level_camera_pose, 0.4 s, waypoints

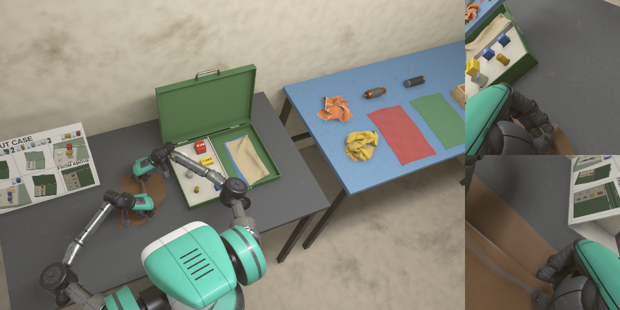R -208 1617 886, -2 100 -1, -97 -2 -25, 0, tips 15 43 122, 21 55 125, 4 55 124, -13 52 122, -27 54 110. L -172 1597 712, 0 100 -1, -92 0 -39, 0, tips 16 -45 122, 21 -58 126, 4 -55 124, -12 -52 122, -28 -53 109. Base. Camera 1637, 10 83 54, 99 -12 0
R448904472498600499403498475000t500500500i500500500m500500500r500500500l500500500 L457899428500600499408500461000t500500500i500500500m500500500r500500500l500500500 B500500500

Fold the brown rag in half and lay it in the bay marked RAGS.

R448899472499600499403499476000t501510496i499492497m500499500 L457894428501600500408501461000t501491497i499510497m500501499r500499500 B500501500
